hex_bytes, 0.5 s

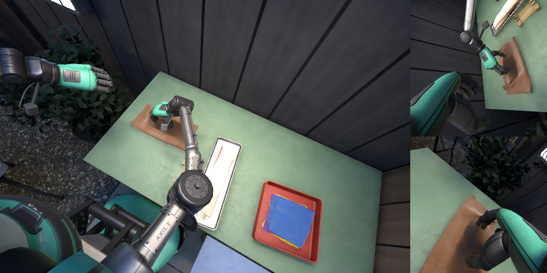R -152 749 422, 0 100 -1, -89 0 45, 64, tips 15 9 124, 23 88 125, 6 88 125, -10 40 66, -21 39 60. L -345 531 429, -2 87 49, -100 -1 -2, 52, tips 15 -14 124, 21 -80 125, 4 -80 125, -13 -81 121, -27 -83 109. Base. Camera 1560, 5 90 43, 100 -5 0

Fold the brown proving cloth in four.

7FE84493A8047F77A458A8017C18008007F9800800800800800800814800800800800800800800800800773800800800800800800800800800800800800800800800800800800
